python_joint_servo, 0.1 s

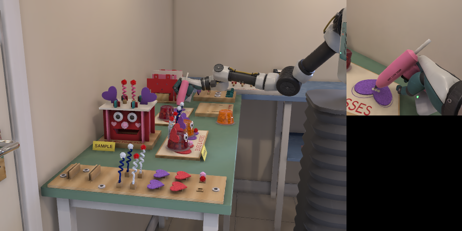R joints 32 31 64 75 -26 -41, 683 -436 65, 67 16 -72, 74 -3 68, 3, tips 15 15 124, 19 32 88, 5 33 87, -7 22 72, -19 34 93. Torso joints 360. Base. Camera 354 1205 434, 19 -94 -27, -98 -20 0
arm.servo_j([0.552, 0.541, 1.123, 1.314, -0.448, -0.713])
arm.gripper.move(0.003)
arm.move_thumb(0.015, 0.015, 0.124)
arm.move_index(0.019, 0.032, 0.088)
arm.move_middle(0.005, 0.033, 0.087)
arm.move_ring(-0.007, 0.022, 0.072)
arm.move_little(-0.019, 0.034, 0.093)
torso.move(0.360)
base.move(0.000, 0.000, 0.000)

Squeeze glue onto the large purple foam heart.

arm.servo_j([0.553, 0.542, 1.125, 1.304, -0.451, -0.706])
arm.gripper.move(0.004)
arm.move_thumb(0.015, 0.016, 0.124)
arm.move_index(0.019, 0.033, 0.095)
arm.move_middle(0.005, 0.040, 0.100)
arm.move_ring(-0.007, 0.022, 0.067)
arm.move_little(-0.017, 0.034, 0.092)
